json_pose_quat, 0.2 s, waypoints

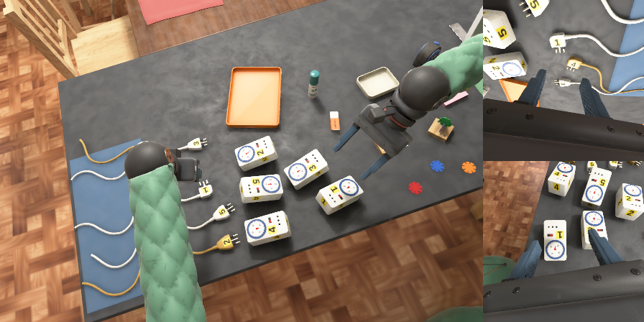R 704 -51 144, 25 62 -74, 96 -22 15, 75. L 1000 191 126, 16 -34 -93, 83 56 -6, 54. Camera 589 375 928, 35 -31 -88, -78 -62 -9
{"right": {"position": [0.704, -0.051, 0.144], "rotation": [0.167, -0.712, -0.603, -0.319], "gripper": 0.075}, "left": {"position": [1.000, 0.191, 0.126], "rotation": [0.153, 0.456, 0.869, -0.113], "gripper": 0.054}}

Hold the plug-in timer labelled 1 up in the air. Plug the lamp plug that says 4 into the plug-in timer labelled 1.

{"right": {"position": [0.693, -0.025, 0.123], "rotation": [0.220, -0.753, -0.520, -0.339]}, "left": {"position": [1.038, 0.172, 0.096], "rotation": [0.182, 0.496, 0.842, -0.110]}}
